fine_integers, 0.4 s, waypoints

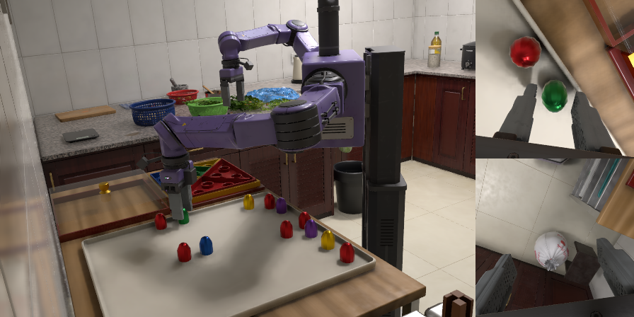R 400 -245 200, 0 0 -100, 36 93 0, 94. L 439 396 40, 0 0 -100, -17 -98 0, 42. Base. Camera 94 1388 502, 18 -93 -31, -98 -16 -8
40033,-24509,20005,5811,30867,27,9400,43863,39568,3961,31264,-2751,-23,4186,0,0,0

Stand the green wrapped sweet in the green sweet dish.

40018,-24528,20003,5812,30869,30,9400,43885,39596,3750,31260,-2750,2,2486,-11,-1,2
